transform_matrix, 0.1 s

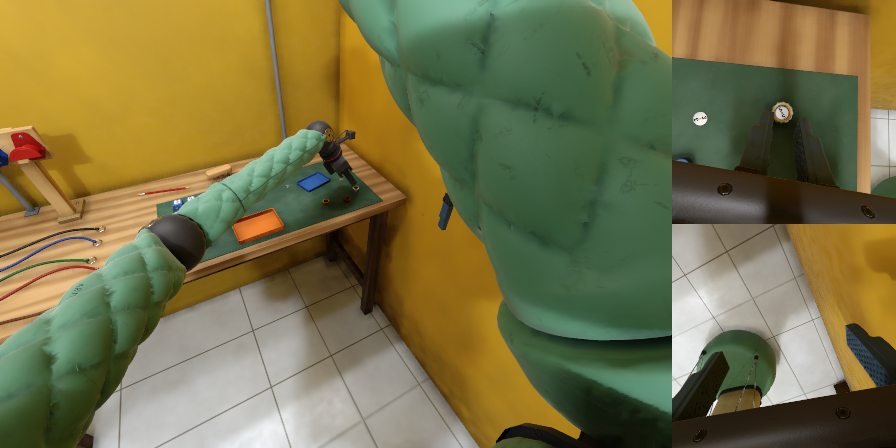R 554 -460 155, 0 0 -100, 0 -100 0, 110. L 939 -303 53, 4 -53 -85, -100 -7 0, 20. Camera 146 -25 601, 71 -20 -67, -27 -96 0
right matrix: 1.000 -0.001 -0.003 0.554 -0.001 -1.000 0.000 -0.460 -0.003 0.000 -1.000 0.155; gripper: 0.110
left matrix: 0.060 -0.997 0.042 0.939 -0.846 -0.073 -0.528 -0.303 0.530 -0.003 -0.848 0.053; gripper: 0.020

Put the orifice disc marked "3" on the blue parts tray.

right matrix: 1.000 0.000 -0.003 0.555 0.000 -1.000 0.001 -0.460 -0.003 -0.001 -1.000 0.155
left matrix: 0.060 -0.997 0.040 0.938 -0.845 -0.072 -0.529 -0.297 0.531 -0.003 -0.847 0.058
